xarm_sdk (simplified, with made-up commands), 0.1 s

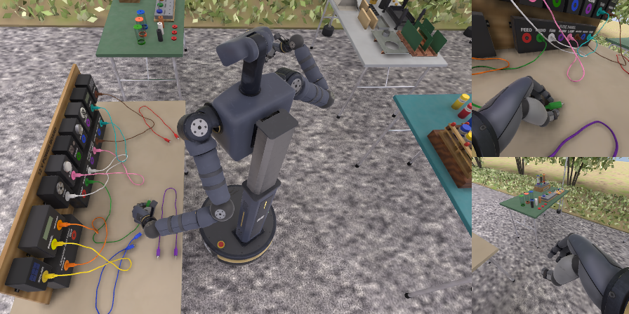R 407 -398 1117, 19 50 -85, 94 -34 0, 13, tips 15 27 124, 16 67 126, 6 43 74, -10 40 66, -22 39 60. L 151 473 793, 49 -52 -70, -73 -69 0, 8, tips 16 -30 124, 15 -63 126, 6 -43 74, -10 -40 66, -21 -39 60. Base. Camera -515 529 2057, 43 -37 -82, -59 -80 6
right.set_servo_cartesian([407.0, -397.6, 1116.6, 179.8, -32.0, 70.0])
right.set_gripper_position(116)
right.move_thumb(15.1, 27.2, 123.9)
right.move_index(15.6, 67.4, 125.8)
right.move_middle(6.1, 43.2, 74.4)
right.move_ring(-10.1, 40.0, 66.5)
right.move_little(-21.7, 39.3, 60.1)
left.set_servo_cartesian([150.9, 473.3, 793.3, 179.9, -45.3, -46.5])
left.set_gripper_position(70)
left.move_thumb(16.0, -30.4, 124.5)
left.move_index(15.5, -63.1, 125.6)
left.move_middle(6.3, -43.4, 74.0)
left.move_ring(-9.9, -40.2, 66.2)
left.move_little(-21.3, -39.1, 59.8)
base.move(0.0, 0.0, 0.0)

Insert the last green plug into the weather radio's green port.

right.set_servo_cartesian([407.0, -397.3, 1116.7, 179.8, -32.0, 70.0])
right.set_gripper_position(115)
right.move_thumb(15.2, 27.1, 123.9)
right.move_index(15.6, 67.1, 125.0)
right.move_middle(6.0, 43.2, 74.5)
right.move_ring(-10.2, 40.1, 66.2)
right.move_little(-21.4, 39.3, 60.1)
left.set_servo_cartesian([150.7, 473.1, 792.5, 179.8, -45.2, -46.5])
left.set_gripper_position(15)
left.move_thumb(15.0, -34.4, 124.5)
left.move_index(15.5, -57.1, 125.6)
left.move_middle(6.1, -43.6, 74.0)
left.move_little(-21.1, -39.2, 60.0)
base.move(0.2, 0.0, 0.0)
